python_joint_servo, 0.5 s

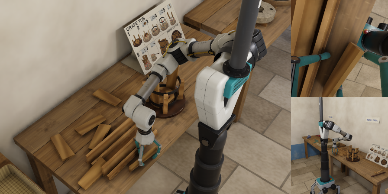R joints 59 9 -105 96 -123 76 105, 271 105 11, -1 0 -100, -99 17 1, 58, tips 0 -34 199, 34 20 199, -28 16 199. Torso joints 522. Base. Camera -389 896 1459, 45 -54 -71, -77 -64 0
arm.servo_j([1.027, 0.151, -1.831, 1.674, -2.153, 1.326, 1.838])
arm.gripper.move(0.058)
arm.move_thumb(0.000, -0.034, 0.199)
arm.move_index(0.034, 0.020, 0.199)
arm.move_middle(-0.028, 0.016, 0.199)
torso.move(0.522)
base.move(0.000, 0.000, 0.000)

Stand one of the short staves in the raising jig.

arm.servo_j([1.022, 0.152, -1.833, 1.668, -2.148, 1.321, 1.831])
arm.gripper.move(0.028)
arm.move_thumb(0.000, -0.025, 0.198)
arm.move_index(0.021, 0.012, 0.197)
arm.move_middle(-0.018, 0.011, 0.197)
